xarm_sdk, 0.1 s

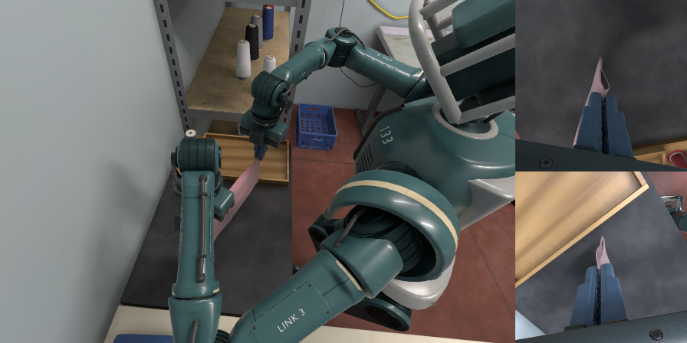R 384 88 172, 4 1 -100, -99 -16 -4, 2. L 353 323 173, 5 1 -100, 99 15 5, 2. Base. Camera 107 496 686, 36 -53 -77, -79 -61 4
right.set_servo_cartesian([383.6, 88.1, 171.8, -177.4, 0.3, -81.0])
right.set_gripper_position(19)
left.set_servo_cartesian([353.3, 323.2, 173.4, 177.0, 0.1, 98.9])
left.set_gripper_position(19)
base.move(0.0, 0.0, 0.0)

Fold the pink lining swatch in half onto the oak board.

right.set_servo_cartesian([385.8, 50.8, 177.8, -173.8, 0.1, -92.5])
right.set_gripper_position(25)
left.set_servo_cartesian([402.7, 286.7, 179.3, 173.3, -0.4, 87.4])
left.set_gripper_position(24)
